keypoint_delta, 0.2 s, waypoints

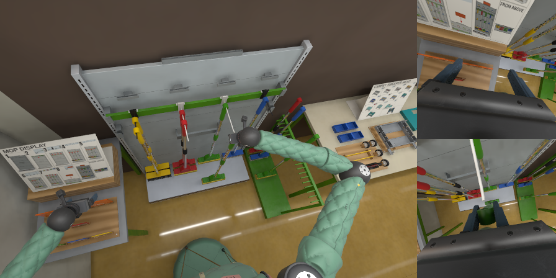R 229 976 460, -10 91 41, 97 0 24, 30. L -499 1065 148, -12 86 49, 97 0 24, 102. Base. Camera 1355, 8 91 41, 100 -9 0

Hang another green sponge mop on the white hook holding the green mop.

R499499505504500503496500501 L500500500505499501496500498 B500500500
